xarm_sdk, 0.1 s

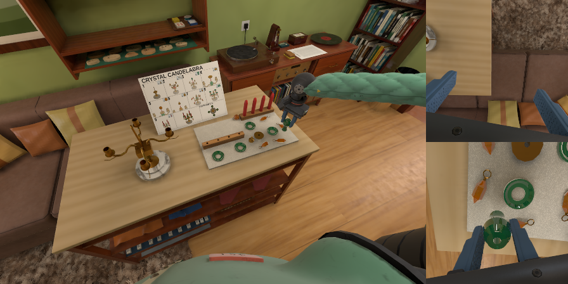R 675 -505 103, 1 0 -100, 87 50 1, 36. L 538 597 556, 0 0 -100, 0 100 0, 110. Base. Head -9 50. Camera 134 -70 706, 63 -7 -77, -16 -99 -4
right.set_servo_cartesian([675.3, -504.6, 103.3, 179.7, 0.2, 119.7])
right.set_gripper_position(280)
left.set_servo_cartesian([537.8, 597.0, 556.2, 179.9, -0.1, -179.9])
left.set_gripper_position(850)
base.move(0.0, 0.0, 0.0)
head.move(-9.3, 50.1)

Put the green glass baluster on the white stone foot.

right.set_servo_cartesian([671.2, -455.3, 127.8, 180.0, 0.0, 118.7])
right.set_gripper_position(206)
left.set_servo_cartesian([536.7, 600.1, 556.7, 180.0, -0.1, -179.7])
